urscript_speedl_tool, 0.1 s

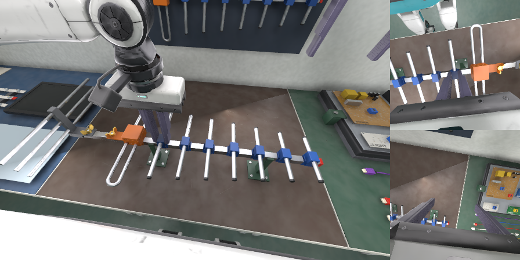R 348 160 361, 0 100 0, 99 0 -14, 128. L -86 312 224, -1 100 1, -99 -1 14, 19. Base. Head 8 52. Camera 433, 0 79 62, 100 0 0

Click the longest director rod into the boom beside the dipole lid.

speedl(in_tool([0.000, 0.000, 0.000, 0.00, 0.00, 0.00]), a=5) # right
rq_move(0) # right
speedl(in_tool([0.000, 0.000, 0.000, 0.00, 0.00, 0.00]), a=5) # left
rq_move(192) # left
set_base([0.000, 0.000, 0.00])
set_head([0.00, 0.00])
